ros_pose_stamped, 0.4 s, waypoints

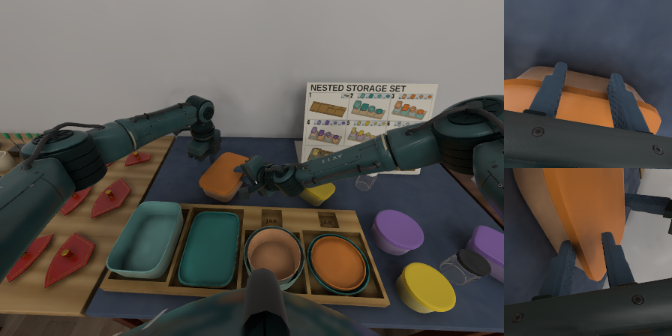R 564 58 66, 60 61 -53, 21 51 83, 29. L 609 171 53, 1 3 -100, 92 -38 0, 44. Base. Head 3 43. Camera 112 4 517, 73 3 -68, 4 -100 0
right_pose: {position: {x: 0.5635, y: 0.0579, z: 0.0664}, orientation: {x: 0.245, y: 0.839, z: 0.429, w: 0.230}}
right_gripper: {position: 0.0292}
left_pose: {position: {x: 0.6085, y: 0.1709, z: 0.0527}, orientation: {x: -0.832, y: -0.555, z: -0.013, w: 0.008}}
left_gripper: {position: 0.0439}
base: {forward: 0.0000, left: 0.0000, turn_left: 0.000}
head: {pan: 0.045, tilt: 0.752}

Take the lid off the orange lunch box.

right_pose: {position: {x: 0.5617, y: 0.0620, z: 0.0686}, orientation: {x: 0.214, y: 0.834, z: 0.472, w: 0.187}}
right_gripper: {position: 0.0266}
left_pose: {position: {x: 0.6066, y: 0.1628, z: 0.0507}, orientation: {x: -0.835, y: -0.550, z: 0.000, w: 0.001}}
left_gripper: {position: 0.0438}
base: {forward: -0.0002, left: 0.0002, turn_left: 0.000}
head: {pan: 0.043, tilt: 0.752}
